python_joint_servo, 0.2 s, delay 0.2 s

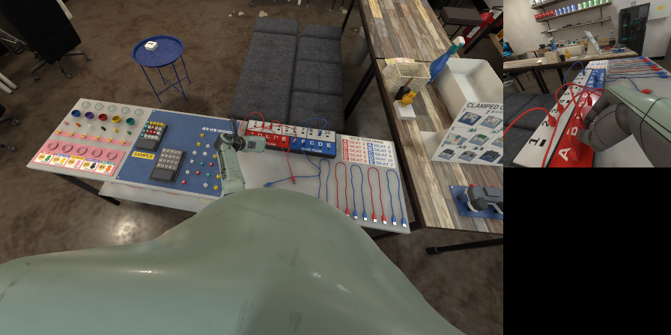R joints -27 24 54 -55 -71 149, 713 118 54, 68 1 -73, -1 -100 -2, 0, tips 22 43 148, 21 70 151, 8 54 75, -14 52 67. Torso joints 690. Base. Camera 90 14 921, 46 11 -88, 23 -97 0
arm.servo_j([-0.476, 0.414, 0.945, -0.962, -1.241, 2.604])
arm.gripper.move(0.000)
arm.move_thumb(0.022, 0.043, 0.148)
arm.move_index(0.021, 0.070, 0.151)
arm.move_middle(0.008, 0.054, 0.075)
arm.move_ring(-0.014, 0.052, 0.067)
torso.move(0.690)
base.move(0.000, 0.000, 0.000)

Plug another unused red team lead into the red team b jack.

arm.servo_j([-0.475, 0.439, 0.862, -0.971, -1.212, 2.644])
arm.move_thumb(0.027, 0.084, 0.128)
arm.move_index(0.030, 0.027, 0.126)
arm.move_ring(-0.013, 0.052, 0.066)
torso.move(0.689)
